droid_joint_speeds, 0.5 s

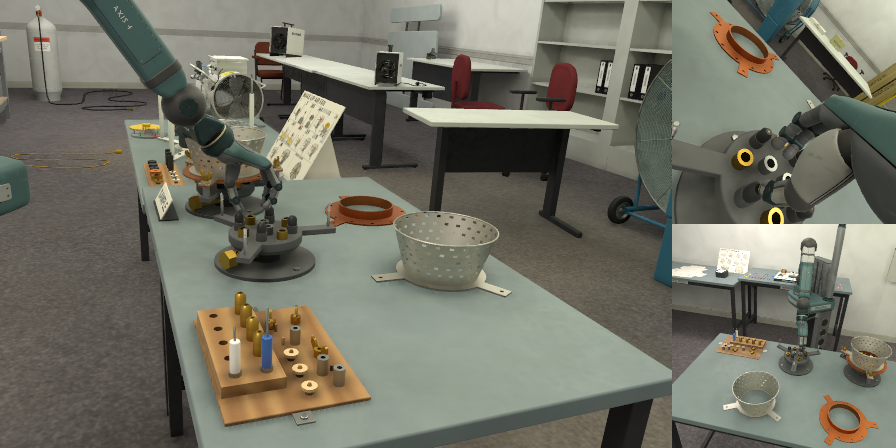R joints -57 34 111 -7 0, 367 495 109, 4 7 -100, 55 83 8, 36, tips 14 21 123, 24 72 125, 6 72 125. Torso joints 640. Base. Camera 1054 -402 459, -46 83 -32, 86 50 5

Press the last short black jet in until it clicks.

[0.03, -0.13, 0.06, 0.08, -0.01, 0.63, 0.001, 0.001, 0.002, 0.000, 0.000, 0.000, 0.000, 0.000, 0.000, 0.000, 0.000, 0.000, 0.000]
